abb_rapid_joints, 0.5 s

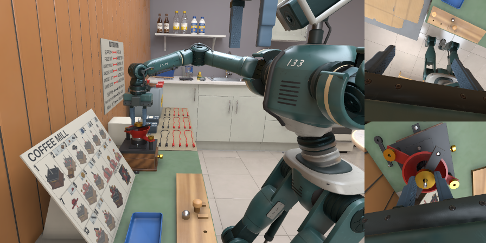R joints 107 45 -120 78 -74 76 131, 543 -316 944, 0 0 -100, -97 23 0, 35. L joints 146 52 -105 100 -51 113 -129, 350 261 1249, 0 0 -100, 0 -100 0, 110. Torso joints 384. Base. Camera 533 688 1224, -16 -95 -26, -99 16 3
T_ROB_R: MoveAbsJ [107.4,44.7,-119.9,77.8,-74.0,75.9,131.3], vmax, fine, tool0;
T_ROB_R: g_MoveTo 34.7;
T_ROB_L: MoveAbsJ [146.0,52.3,-104.9,99.8,-50.6,113.4,-128.6], vmax, fine, tool0;
T_ROB_L: g_MoveTo 110.0;
Set_torso [384.1];
Set_base [0.0,0.0,0.0];

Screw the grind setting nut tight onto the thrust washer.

T_ROB_R: MoveAbsJ [109.0,43.9,-123.0,77.7,-72.0,74.5,164.2], vmax, fine, tool0;
T_ROB_R: g_MoveTo 46.4;
